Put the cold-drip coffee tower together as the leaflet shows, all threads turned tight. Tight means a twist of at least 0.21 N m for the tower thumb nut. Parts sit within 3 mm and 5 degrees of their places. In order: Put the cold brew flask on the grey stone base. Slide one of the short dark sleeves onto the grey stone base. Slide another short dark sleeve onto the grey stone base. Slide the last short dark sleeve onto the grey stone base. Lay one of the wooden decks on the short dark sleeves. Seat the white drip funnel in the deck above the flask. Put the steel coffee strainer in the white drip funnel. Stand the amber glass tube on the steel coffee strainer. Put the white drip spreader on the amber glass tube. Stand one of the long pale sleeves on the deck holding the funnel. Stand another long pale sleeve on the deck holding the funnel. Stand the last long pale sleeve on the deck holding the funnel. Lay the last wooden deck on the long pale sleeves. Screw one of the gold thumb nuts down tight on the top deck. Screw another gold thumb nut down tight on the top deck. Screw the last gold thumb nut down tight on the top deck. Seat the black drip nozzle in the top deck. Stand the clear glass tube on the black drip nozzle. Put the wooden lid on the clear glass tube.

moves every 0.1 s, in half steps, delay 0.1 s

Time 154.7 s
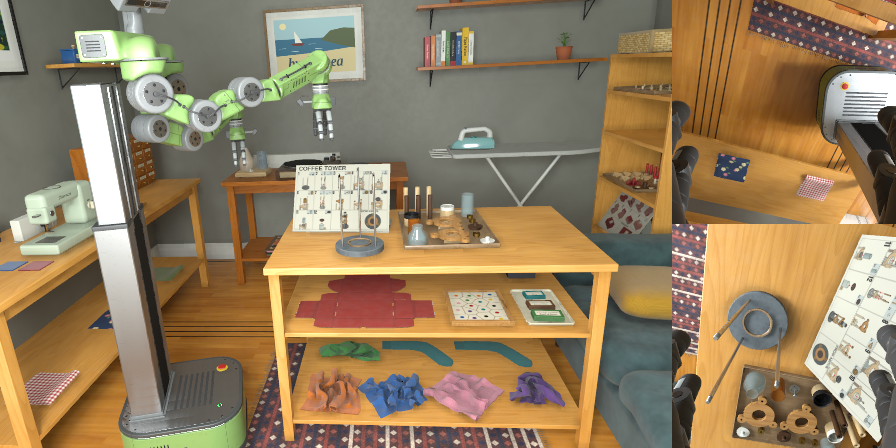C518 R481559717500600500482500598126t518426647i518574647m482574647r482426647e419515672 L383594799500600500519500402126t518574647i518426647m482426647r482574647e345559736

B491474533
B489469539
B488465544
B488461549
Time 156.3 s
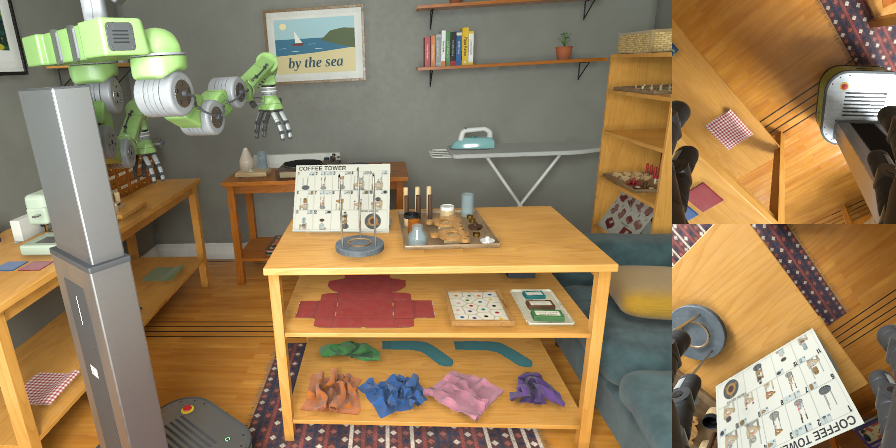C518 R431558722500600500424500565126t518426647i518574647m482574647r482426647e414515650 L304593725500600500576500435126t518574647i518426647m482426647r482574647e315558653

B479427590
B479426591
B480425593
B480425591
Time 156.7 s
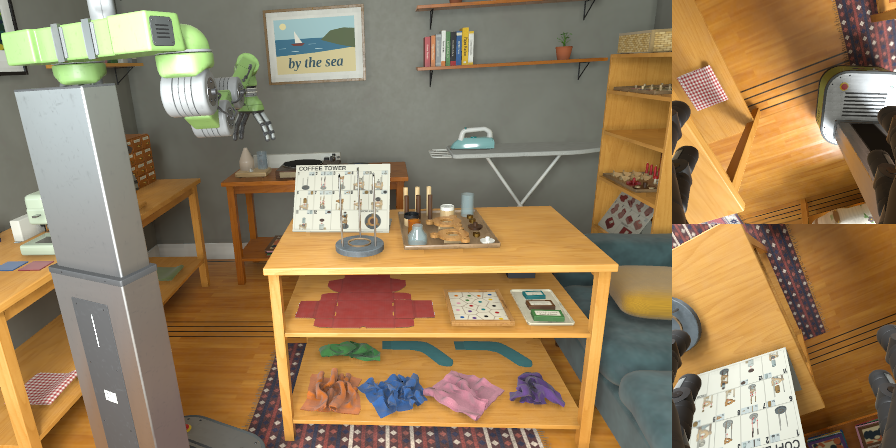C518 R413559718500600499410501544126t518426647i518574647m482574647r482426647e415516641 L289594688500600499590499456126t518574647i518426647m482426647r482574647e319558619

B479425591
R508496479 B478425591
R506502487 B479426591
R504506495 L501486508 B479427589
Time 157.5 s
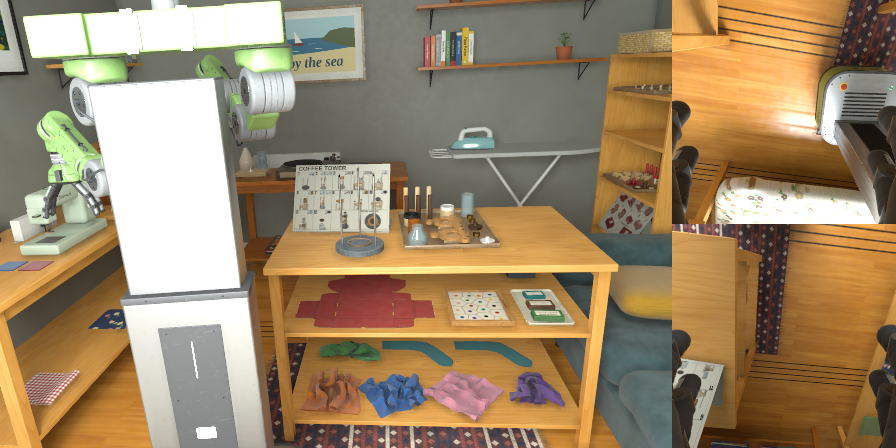C518 R387559693500600499400500494126t518426647i518574647m482574647r482426647e423516625 L293592607499600500600501507126t518574647i518426647m482426647r482574647e351558559

B480436578
R485506502 L488512500 B482441576
B484444573
R496506511 B484446569
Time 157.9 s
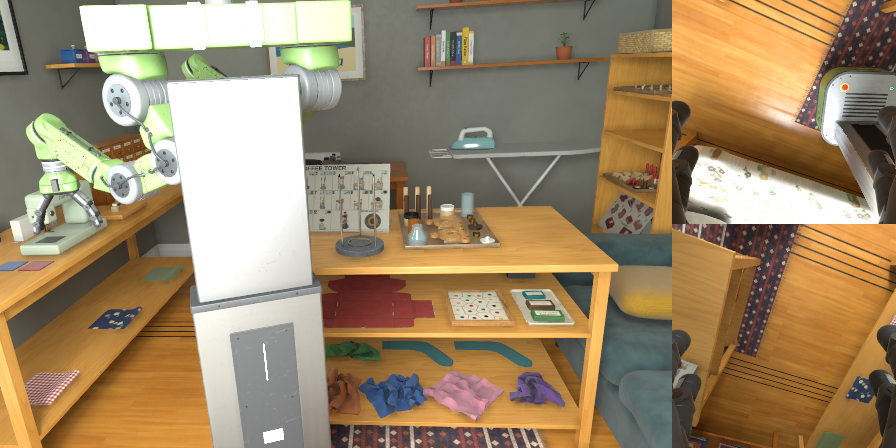C518 R380558675500600500404500471126t518426647i518574647m482574647r482426647e429516621 L308592570499600501596500529126t518574647i518426647m482426647r482574647e373559541

B484448565
B485451560
B486455556
B486458552
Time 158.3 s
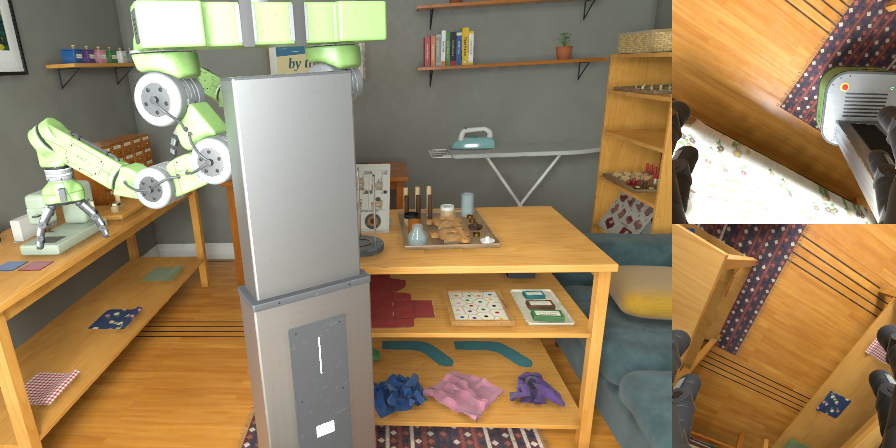C518 R375559664500600500411500454126t518426647i518574647m482574647r482426647e435516618 L325593547500600500589500546126t518574647i518426647m482426647r482574647e395559529

B487462547
B489466542
B491471537
B492475532
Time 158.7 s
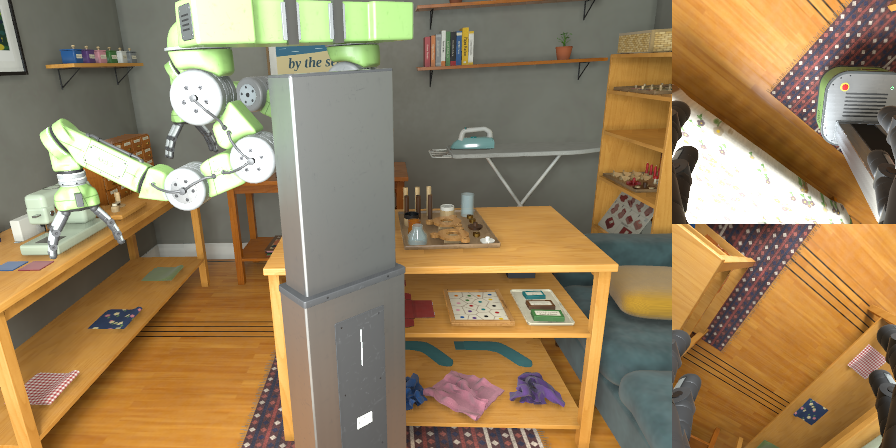C518 R374559654500600500418500442126t518426647i518574647m482574647r482426647e439516617 L341593531499600500581500558126t518574647i518426647m482426647r482574647e412559523

B492479526
B494484520
B496488515
B497492510
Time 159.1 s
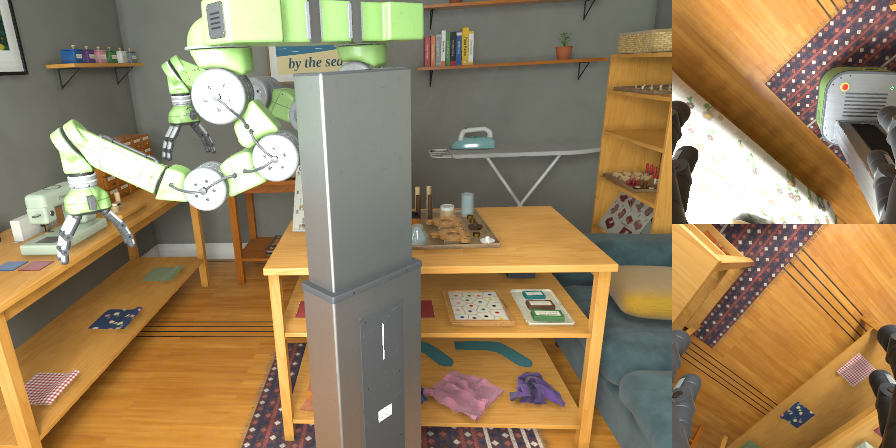C518 R374559648500600500423500436126t518426647i518574647m482574647r482426647e442516616 L351593523499600500577500564126t518574647i518426647m482426647r482574647e423559521

hold
hold
hold
hold
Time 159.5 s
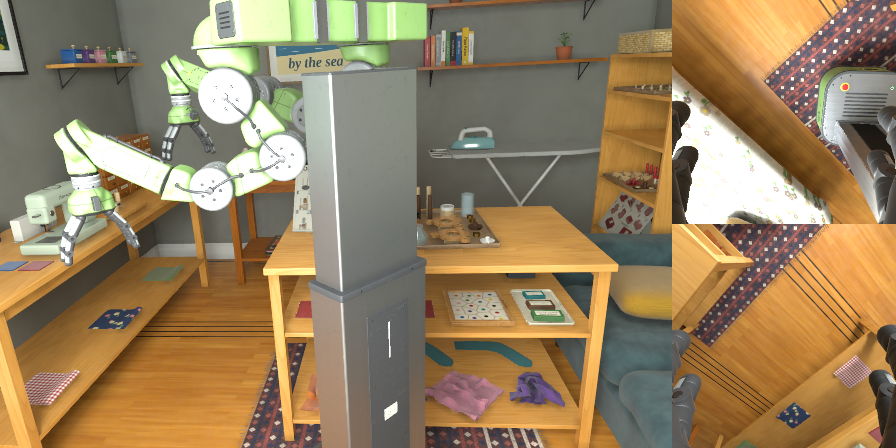C518 R374559647500600500424500434126t518426647i518574647m482574647r482426647e443516616 L353593521499600500575500566126t518574647i518426647m482426647r482574647e425559520

hold
hold
hold
R506500500
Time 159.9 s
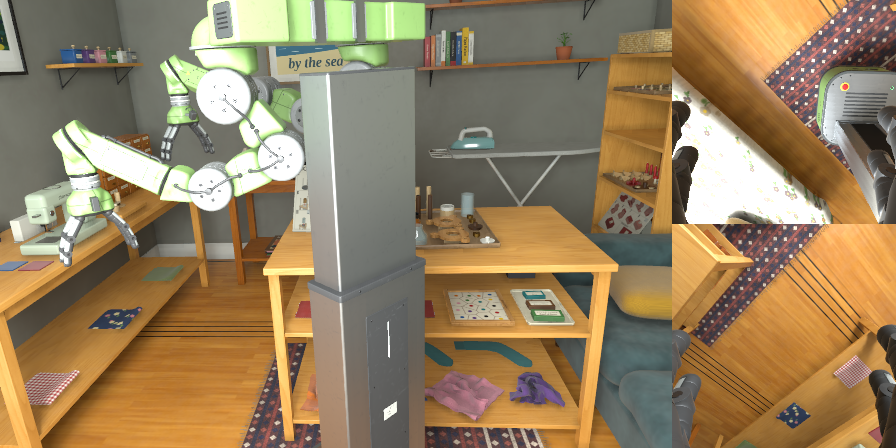C518 R374559647500600500424500434126t518426647i518574647m482574647r482426647e443516616 L352593521500600500575500566126t518574647i518426647m482426647r482574647e425559520

hold
hold
hold
R514488512t500505500i500495500m500495500r500505500 L502502500
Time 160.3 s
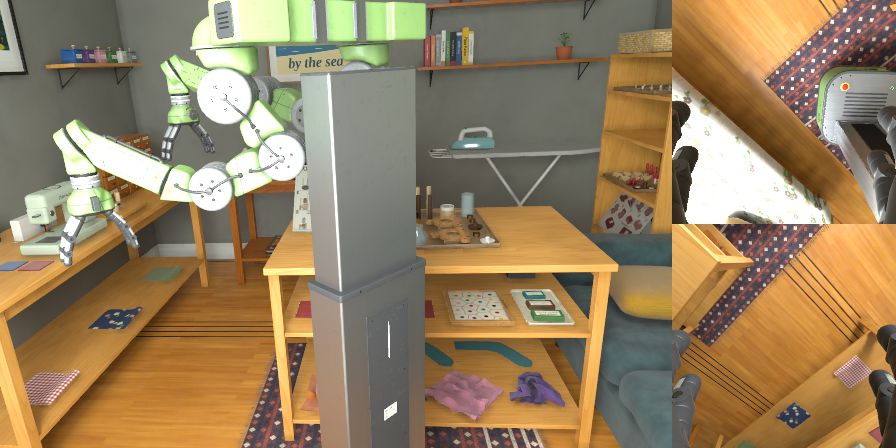C518 R374559647500600500424500435126t518426647i518574647m482574647r482426647e443516616 L353593521500600500575500566126t518574647i518426647m482426647r482574647e425559520

R528478530t500511500i500489500m500489500r500511500 L502502500
R551480555t500511500i500489500m500489500r500511500e524496528 L502502500
R571494571t500510500i500489500m500489500r500511500 L502502500
R583504579t500507500i500489500m500489500r500511500 L500504500
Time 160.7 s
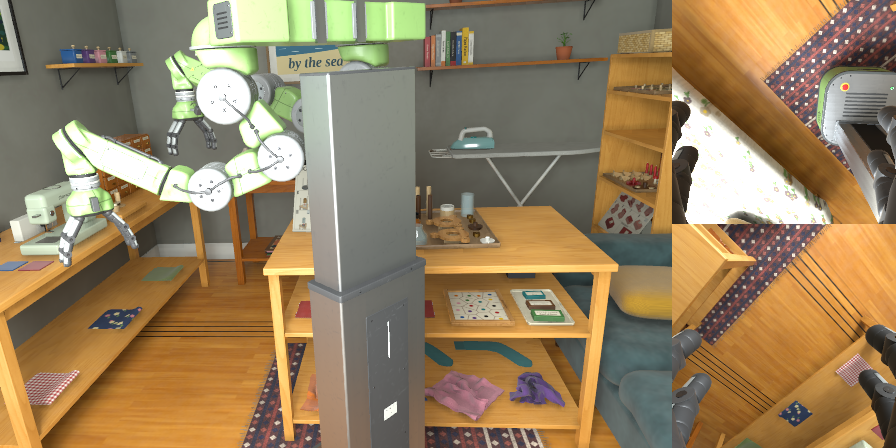C518 R379555653500600500424500434112t518436647i518564647m482564647r482436647e446514619 L352593521500600500575500566126t518574647i518426647m482426647r482574647e425560520

R589510579t500506500i500489500m500489500r500511500
R595514574500502498500t500505500i500489500m500489500r500511500e551520533 L500504500e496496500
R597516570t500506500i500489500m500489500r500511500e552520529
R599518566500504500500t500507500i500489500m500489500r500511500e554516527 L498504498e498494500
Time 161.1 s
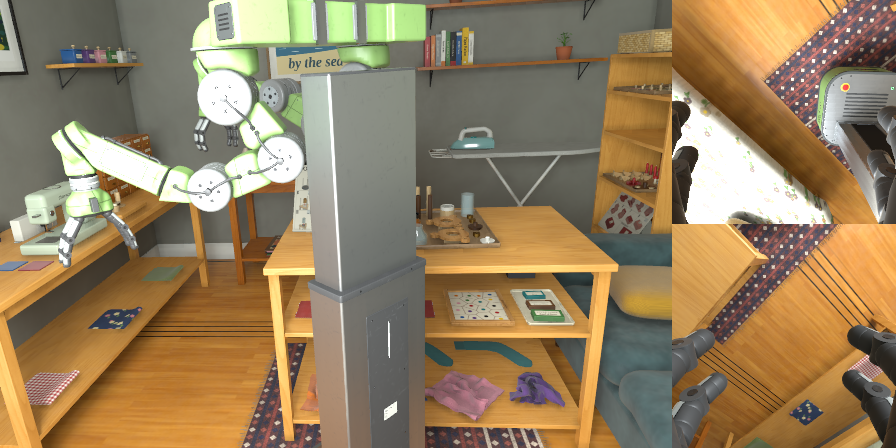C518 R396557669500600500424500435091t518444647i518551647m482551647r482449647e456519626 L352594521500600500575500566126t518574647i518426647m482426647r482574647e424560520

R601518562t500508500i500489500m500489500r500511500
R603520558500504498500t500509500i500489500m500489500r500511500 L500504500
R603522556t500509500i500495500m500495500r500505500 L500502500
R605524552500504498500t500509500i500495500m500495500r500505500 L498502500
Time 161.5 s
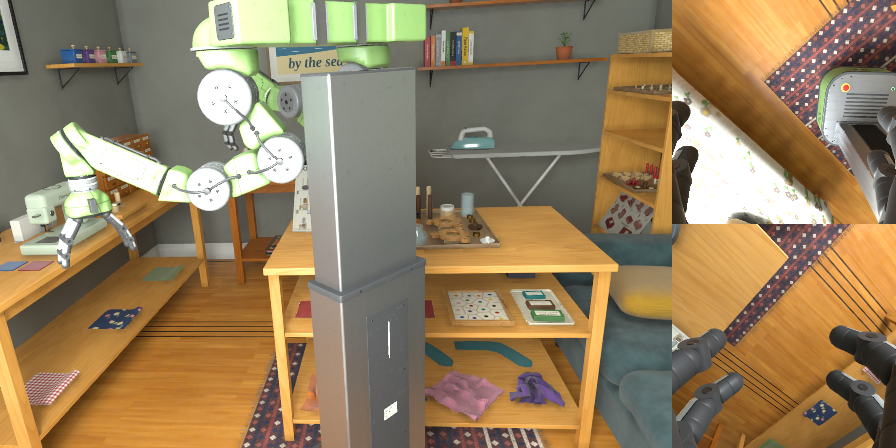C518 R416560682499600500423499436069t518454647i518539647m482539647r482461647e468523630 L351594521500600500575500566126t518574647i518426647m482426647r482574647e424559520

R607524550t500509500 L498504500
R607524546500504498500t500504499i500491498m500491498r500509498
R609526542t500513497i500478494m500478494r500522494 L500504498
R609528538500504498500t500502500i500498500m500498500r500502500 L498504498
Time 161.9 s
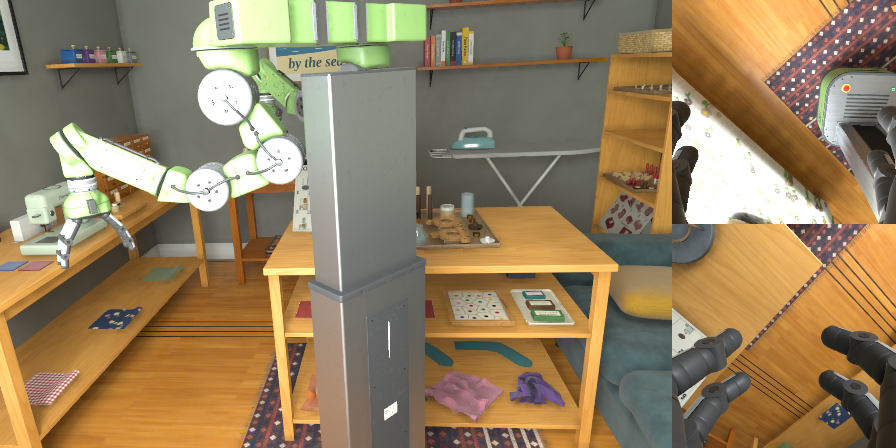C518 R437565692499600500421500438053t518464647i518533647m482533647r482467647e480527632 L350595521500600500575500566126t518574647i518426647m482426647r482574647e423560520

R609528534i500507501m500507501r500493501 L498504498
R609530532500502500500 L498504498
R610532530500504500500i500507501m500507501r500493501
R610534526 L498504498
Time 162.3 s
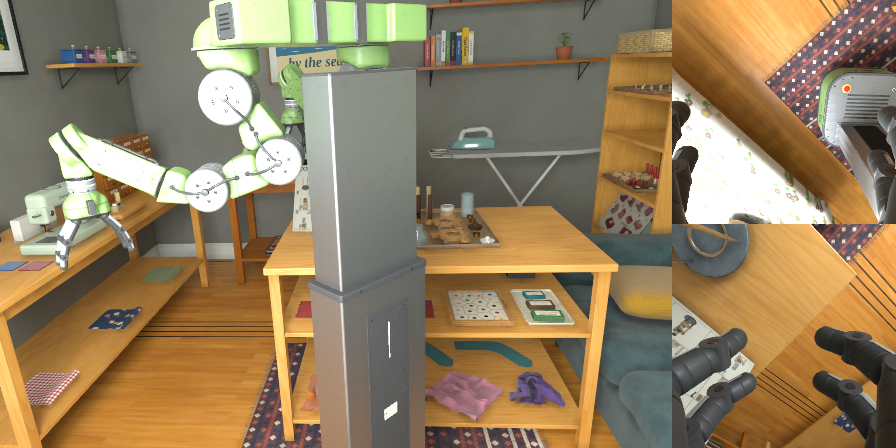C518 R459570700499600500420500440049t518467647i518531646m482531646r482469646e491532633 L350595521500600500575500566126t518574647i518426647m482426647r482574647e422560520

R610536522500504498500 L498504500
R612538518 L498504500
R610540516 L498504498
R610542512500502498500 L498504498
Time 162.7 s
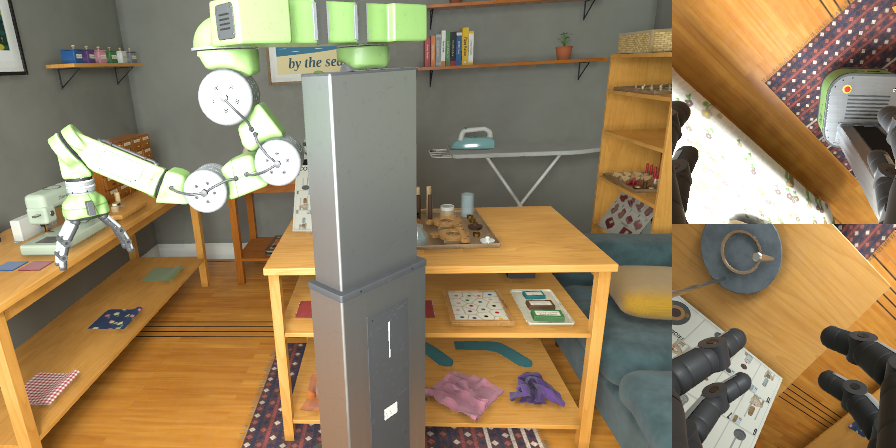C518 R482577705499600500419499442052t518466647i518534647m482534647r482466647e501537633 L349596521500600500575500566126t518574647i518426647m482426647r482574647e422560520

R608544510500504498500 L498504498
R608548506 L498504498
R606550504500502500500 L498504498
R604552500 L498504498
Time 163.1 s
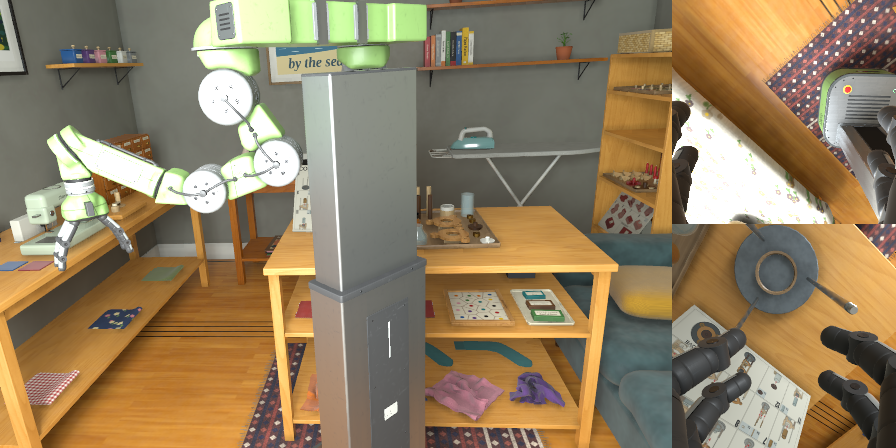C518 R504586707500600500418500443052t518466647i518534647m482534647r482466647e510542633 L348596521500600500575500566126t518574647i518426647m482426647r482574647e421561520

R602554498 L498504498
R602558492 L498506498
R600562490e522514494 L496506498e492508500
R598566488
